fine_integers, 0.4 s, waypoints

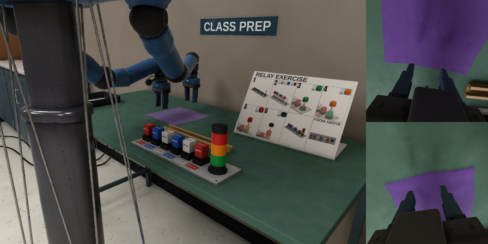R 695 -306 75, 0 1 -100, -69 -72 0, 53. L 548 -164 74, 0 1 -100, -69 -72 0, 52. Base. Camera -800 -412 436, 94 10 -31, 10 -99 1
69472,-30551,7474,-29098,11696,33,5338,54826,-16388,7399,-29101,11705,39,5249,0,0,0

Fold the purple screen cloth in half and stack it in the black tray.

69354,-30648,1427,-29171,11576,-45,5338,54367,-16610,1439,-29177,11650,44,5248,11,17,3
